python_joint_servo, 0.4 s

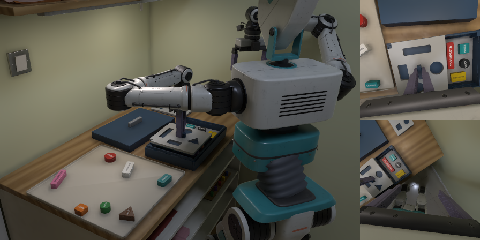R joints 124 24 -91 101 -57 96 -101, 368 -61 1094, 0 0 -100, 0 -100 0, 128. L joints 85 69 -84 136 88 -91 -71, 322 258 889, 2 0 -100, 68 -73 1, 14. Torso joints 323. Base. Camera -824 678 1523, 85 -31 -42, -33 -94 2
right.servo_j([2.156, 0.418, -1.584, 1.763, -1.000, 1.684, -1.767])
right.gripper.move(0.128)
left.servo_j([1.483, 1.210, -1.472, 2.367, 1.542, -1.597, -1.238])
left.gripper.move(0.014)
torso.move(0.323)
base.move(0.000, 0.000, 0.000)

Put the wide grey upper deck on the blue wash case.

right.servo_j([2.157, 0.419, -1.583, 1.764, -1.000, 1.684, -1.765])
left.servo_j([1.462, 1.249, -1.478, 2.421, 1.491, -1.561, -1.223])
left.gripper.move(0.007)
